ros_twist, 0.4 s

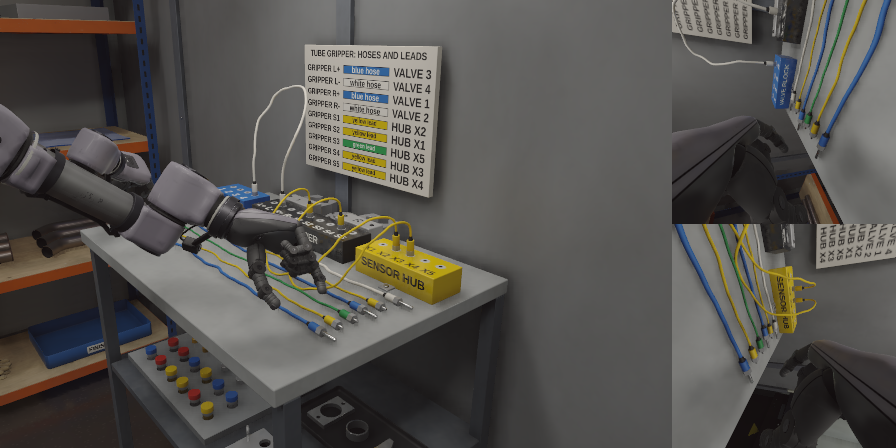R 274 -337 965, -2 -75 -66, 100 -5 3, 47, tips 15 4 123, 24 88 125, 5 43 74, -11 40 66, -27 38 59. L 269 339 966, -3 74 -67, -100 -7 -3, 46, tips 15 -5 123, 24 -88 124, 5 -43 74, -11 -41 65, -27 -38 59. Base. Camera -143 -914 1309, 61 72 -32, 77 -64 1

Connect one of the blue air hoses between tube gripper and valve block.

right_twist: {linear: {x: 0.021, y: 0.026, z: -0.119}, angular: {x: 0.00, y: 0.00, z: 0.00}}
right_gripper: {position: 0.047}
right_thumb: {thumb_x: 0.000, thumb_y: 0.000, thumb_z: 0.000}
right_index: {index_x: 0.000, index_y: 0.000, index_z: 0.000}
right_middle: {middle_x: 0.000, middle_y: 0.000, middle_z: 0.000}
right_ring: {ring_x: 0.000, ring_y: 0.000, ring_z: 0.000}
right_little: {little_x: 0.000, little_y: 0.000, little_z: 0.000}
left_twist: {linear: {x: 0.022, y: -0.030, z: -0.117}, angular: {x: 0.01, y: 0.00, z: 0.00}}
left_gripper: {position: 0.046}
left_thumb: {thumb_x: 0.000, thumb_y: 0.000, thumb_z: 0.000}
left_index: {index_x: 0.000, index_y: 0.000, index_z: 0.000}
left_middle: {middle_x: 0.000, middle_y: 0.000, middle_z: 0.000}
left_ring: {ring_x: 0.000, ring_y: 0.000, ring_z: 0.000}
left_little: {little_x: 0.000, little_y: 0.000, little_z: 0.000}
cmd_vel: {linear: {x: 0.000, y: 0.000}, angular: {z: 0.000}}
